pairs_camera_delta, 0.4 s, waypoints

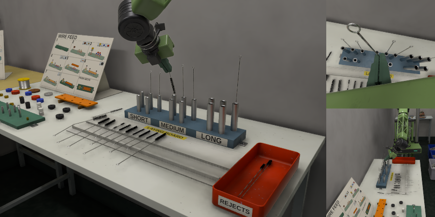R 22 -125 1027, 43 49 76, 90 -18 -39, 0. Base. Camera 1206, -1 -94 -33

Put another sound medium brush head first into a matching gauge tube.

position x=+18 y=-15 z=+35 rotation rx=+11.3 ry=+11.4 rz=+17.5 grip=-1 | base forward=+0 left=+0 turn_left=+0.0
